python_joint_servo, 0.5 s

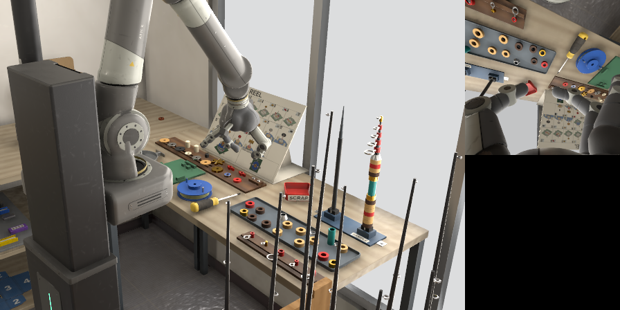R joints 7 5 -1 138 14 27 -135, 476 -19 226, 27 10 -96, -22 98 4, 43, tips 0 -38 163, 30 125 157, 0 28 160, -30 125 157. Torso joints 795. Base. Camera -603 -1043 856, 65 65 -39, 71 -70 1
arm.servo_j([0.125, 0.095, -0.017, 2.402, 0.247, 0.473, -2.364])
arm.gripper.move(0.043)
arm.move_thumb(0.000, -0.038, 0.163)
arm.move_index(0.030, 0.125, 0.157)
arm.move_middle(0.000, 0.028, 0.160)
arm.move_ring(-0.030, 0.125, 0.157)
torso.move(0.795)
base.move(0.000, 0.000, 0.000)

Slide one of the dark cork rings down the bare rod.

arm.servo_j([0.423, 0.240, 0.152, 2.432, 0.772, 0.312, -2.989])
arm.gripper.move(0.021)
arm.move_thumb(0.000, -0.025, 0.156)
arm.move_index(0.030, 0.119, 0.162)
arm.move_middle(0.000, 0.008, 0.151)
arm.move_ring(-0.030, 0.119, 0.162)
